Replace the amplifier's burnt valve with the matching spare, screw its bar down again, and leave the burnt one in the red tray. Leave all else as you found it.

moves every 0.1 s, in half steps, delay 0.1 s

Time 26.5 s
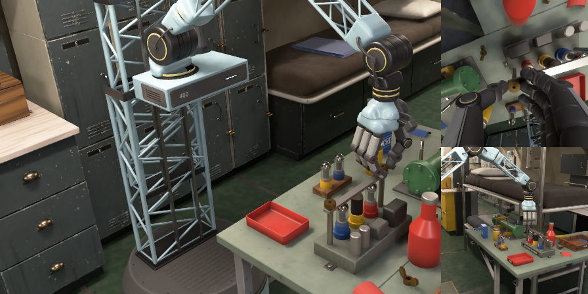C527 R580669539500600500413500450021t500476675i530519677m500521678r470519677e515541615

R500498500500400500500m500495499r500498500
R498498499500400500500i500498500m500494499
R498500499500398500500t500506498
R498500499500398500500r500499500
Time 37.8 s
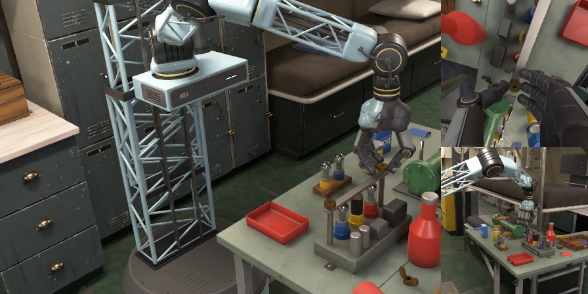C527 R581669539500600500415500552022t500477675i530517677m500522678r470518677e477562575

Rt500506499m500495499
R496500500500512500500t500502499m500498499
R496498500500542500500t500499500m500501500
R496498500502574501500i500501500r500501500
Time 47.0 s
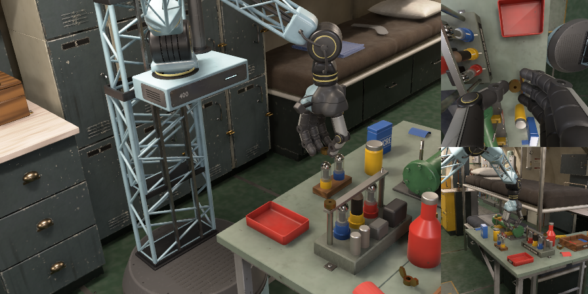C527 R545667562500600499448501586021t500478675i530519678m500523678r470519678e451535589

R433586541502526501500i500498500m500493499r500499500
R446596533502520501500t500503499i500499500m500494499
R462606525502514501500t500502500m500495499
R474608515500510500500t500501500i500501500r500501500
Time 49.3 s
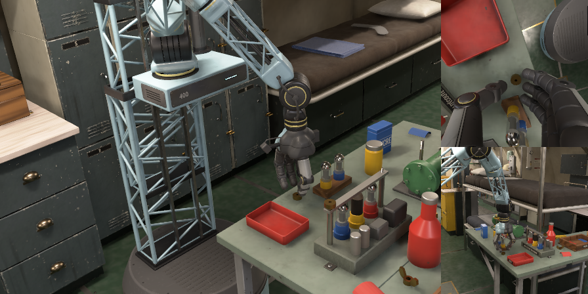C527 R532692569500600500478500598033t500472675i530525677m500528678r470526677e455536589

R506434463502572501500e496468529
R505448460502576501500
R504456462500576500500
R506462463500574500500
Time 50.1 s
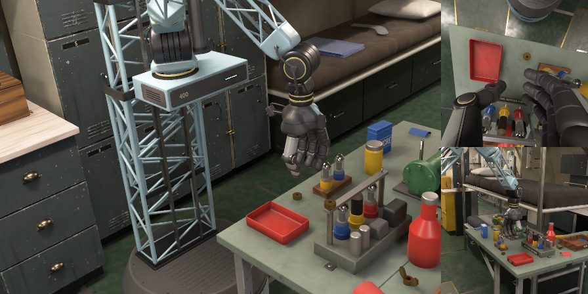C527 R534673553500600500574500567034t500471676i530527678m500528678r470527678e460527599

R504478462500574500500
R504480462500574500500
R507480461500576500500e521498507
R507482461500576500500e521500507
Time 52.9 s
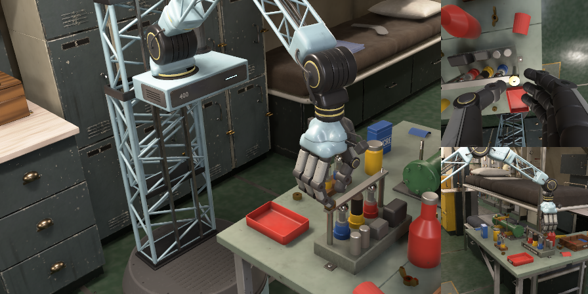C527 R542662504500600500414500449034t500471676i530527678m500528678r470527678e496543598

R500504500
R499514502
R499526502
R499528502
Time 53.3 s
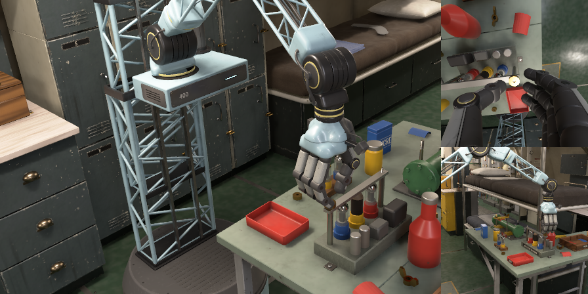C527 R542664504500600500414500449034t500471676i530527678m500528678r470527678e497543597

R500526500
R500520500
R500516500
R500510500
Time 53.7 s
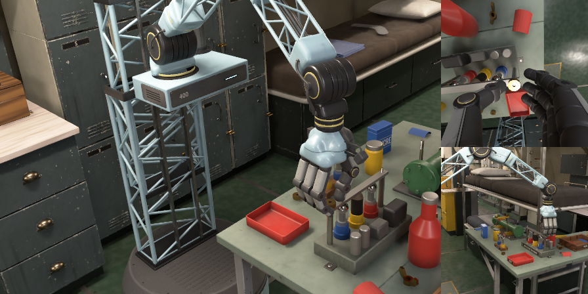C527 R542669504500600500414500449034t500471676i530527678m500528678r470527678e497545596

Rt500499500
hold
hold
R500500500499498502500t500503501i500496500m500496500r500496500
R501496498499496502500t500504501i500495500m500494500r500494500
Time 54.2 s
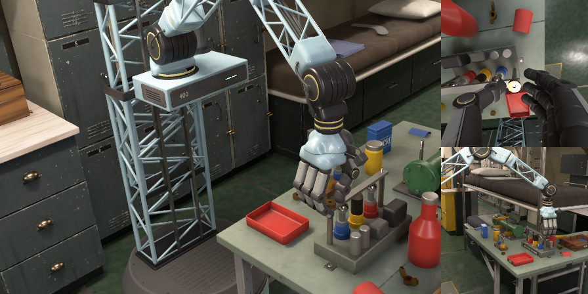C527 R542669504501600500414501449034t500471676i530527678m500528678r470527678e497545596

R501496498499494502500t500505500i500494500m500494500
R500498500500490500500t500504499i500498499m500498499r500498499
R500500500500468500500t500512496i500494498m500494498r500494498
R498498499500442500500t500513496i500494498m500493498r500493498
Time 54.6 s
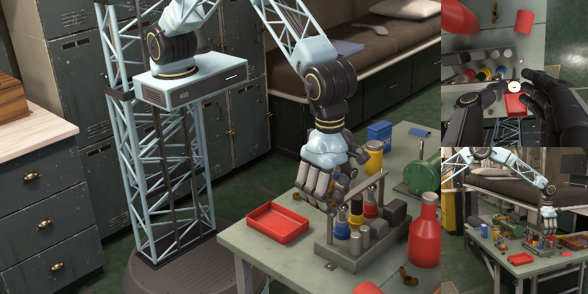C527 R542669504500600500421500439023t500476676i530521677m500523678r470520677e496545596

R498498499498424499500t500513495i500494498m500491497
R496498498498416499500t500511496
R496498498500412500500t500510497i500498500m500492498
R497498496500418500500t500508498i500500501m500493498
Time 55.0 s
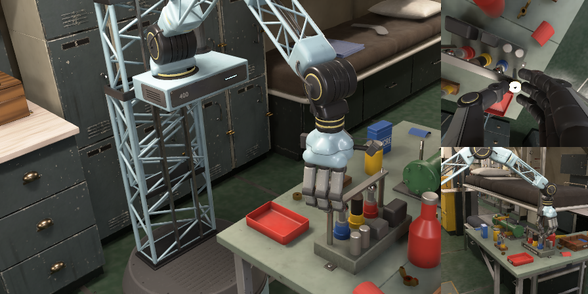C527 R542669504500600500466500406022t500478675i530515676m500523678r470515676e491545593

R497498496500446500500t500506498i500501501m500494498r500501500
Rt500505499i500502501m500495499r500502501
Rt500504499i500503501m500496499r500503501
Rt500503499
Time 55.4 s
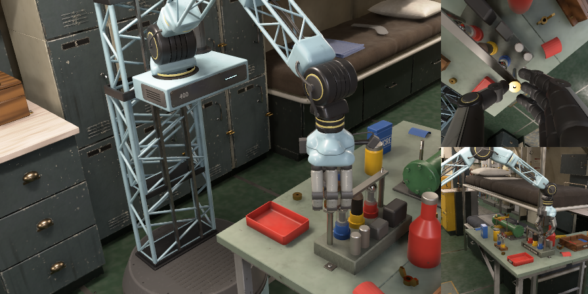C527 R542669504500600500489500401023t500477676i530517677m500523678r470517677e489545592

R496498498500496500500t500502499i500503500m500497499r500502500
R498498499500468500500t500502499i500502500e482500491
R500498500500436500500
R498498499498418499500t500505498i500499500m500496499
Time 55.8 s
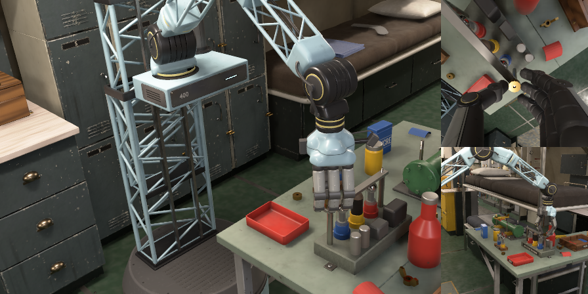C527 R542669504500600500511500401024t500476676i530519677m500522678r470518677e486545590

R500500500498416499500t500508498i500498500m500495499r500499500
R500498500500416500500m500494499r500498500
R499500497500416500500t500508498
R499500497500416500500t500506498m500495499
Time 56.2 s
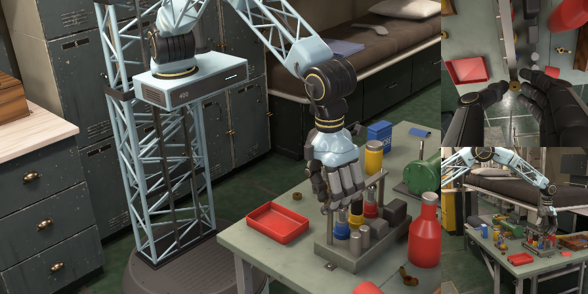C527 R542669504500600500565500424022t500477676i530518677m500522678r470517677e481546587

R498500499500416500500t500505498m500496499r500501500
R501500498500416500500t500503499i500501501m500496499
R501500498500416500500m500497499r500502501e469512481
R500500500500416500500t500502499i500502500
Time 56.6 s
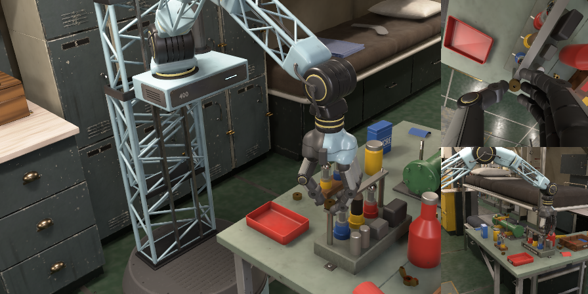C527 R542668504500600500597500474023t500476676i530518678m500522679r470518677e475548584

R498500499500416500500
R500500500500416500500t500502499r500501500
R501500498498414499500
R500500500498414499500t500503499m500496499
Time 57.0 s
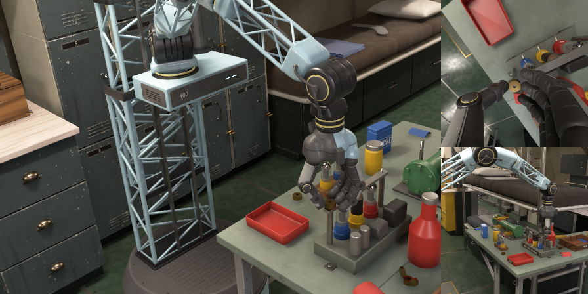C527 R542668504500600500594500534024t500476676i530520677m500523679r470519678e470550580

R500500500500416500500t500505499i500498500m500495499r500498500
R499502502499416502500t500506498m500494498r500498499e474520482
R500502500500422500500
R500500500500450500500t500504499r500499500
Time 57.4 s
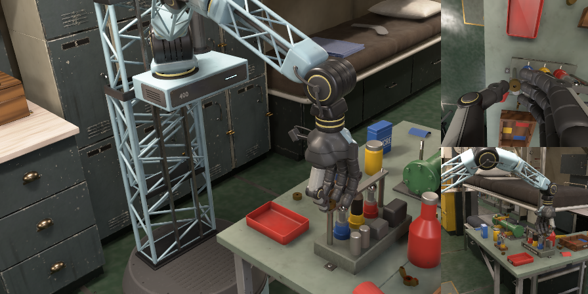C527 R542668504500600500559500581021t500478675i530518677m500522678r470517677e464554577

R500500500500480500500t500502500m500496499r500500501
Rt500501500i500501500r500501501
hold
R500500500500494500500t500501500m500497499r500501500
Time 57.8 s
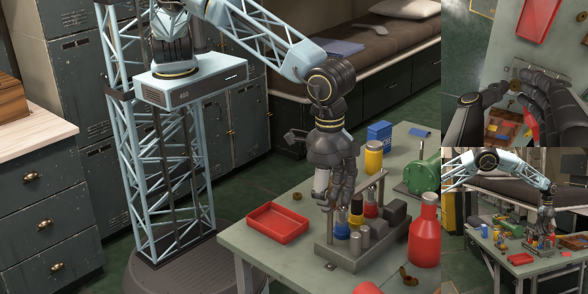C527 R542668504500600500552500586022t500477676i530518677m500522678r470518678e464554577

R499500502500464500500i500501500
R500502504500430500500
R500502504500410500500t500501500r500501500
R501502503500406500500
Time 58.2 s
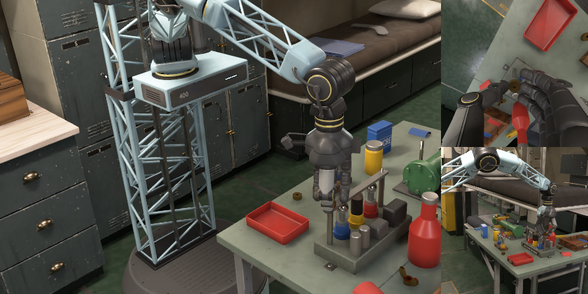C527 R542668504500600500522500598022t500476676i530519677m500522678r470519678e462555576

R502502501500404500500
R502502501500404500500
R502502501500406500500m500498500e475528482
R501500503500418500500
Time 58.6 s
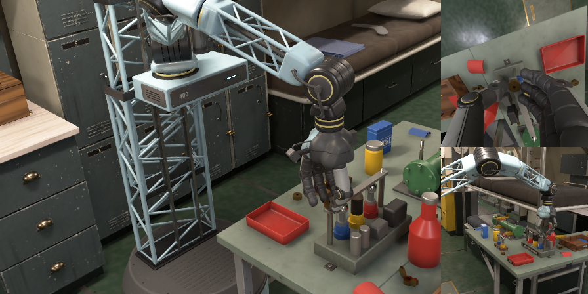C527 R542668504500600500449500586023t500476677i530519678m500521678r470519678e456561572

R499500502500450500500
R499500502
hold
hold
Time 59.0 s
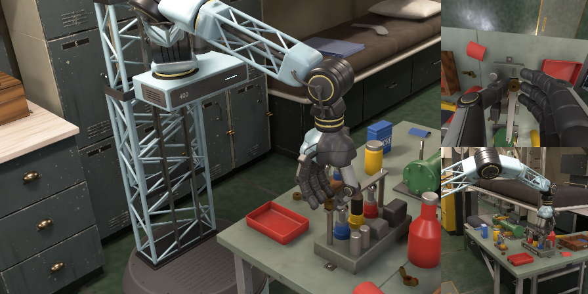C527 R542668504500600500431500572023t500475677i530519678m500521678r470519678e454562571

R501500503500504500500t500502499m500499500
R501498503500512500500t500501500m500499500
R500498500500540500500t500499500m500501500
R500498500500572500500i500501500r500501500
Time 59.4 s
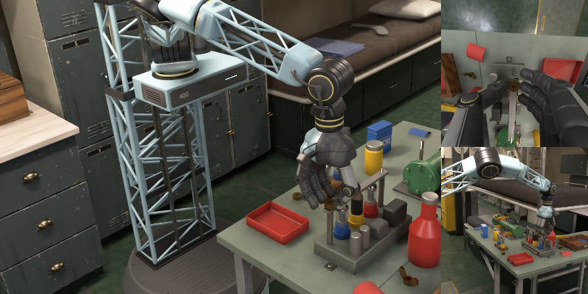C527 R542668504500600500435500576023t500475677i530519678m500521679r470519678e454562571

R500498500500590500500t500499500i500502500m500502500r500502500
R500496500500594500500t500499500i500502500m500502500r500502500e520480513
R500498500502594501500t500496500i500504500m500504500r500504500
R500498500500594500500t500495499i500505500m500504500r500506500
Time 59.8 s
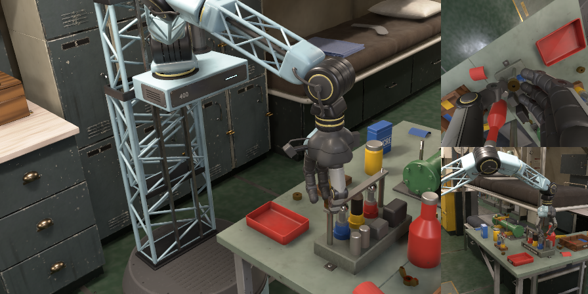C527 R542668504500600500501500600028t500472677i530522678m500524679r470522678e459557574

R502500501500594500500t500497499
R501500503500594500500t500500499i500503500
R500498500500594500500
R500498500500594500500
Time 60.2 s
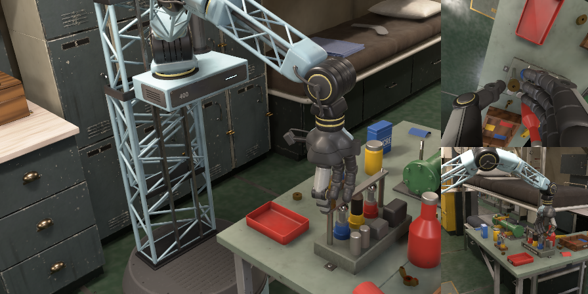C527 R542668504500600500563500578034t500470676i530526678m500527679r470526678e465553578

R500498500500596500500t500501500e522486514
R500500500500596500500
R500500500501598498500
R500500500500598500500
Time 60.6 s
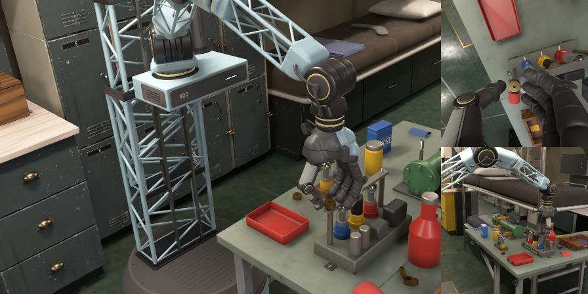C527 R542668504500600500596500529033t500471676i530526678m500527679r470527678e469550580

R500498500500598500500
R501498498500598500500
R500500500500598500500
R500500500500596500500
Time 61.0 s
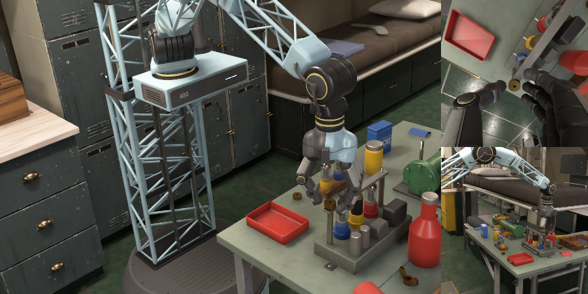C527 R542668504500600500588500452033t500471676i530526678m500527679r470527678e477547585

R498498499500596500500
R499498497500598500500
R500500500500598500500
R502500501500598500500e527496514
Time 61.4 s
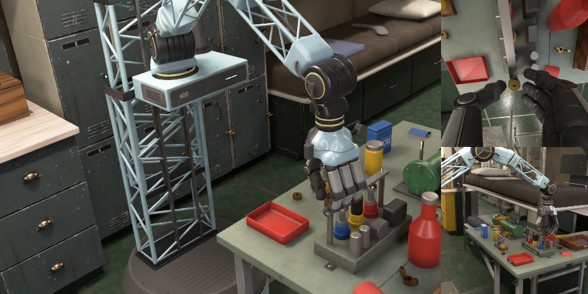C527 R542668504500600500537500407033t500471676i530526678m500527679r470527678e484545589

R500500500500598500500
R500500500501598498500
R500500500500598500500
R500498500500596500500
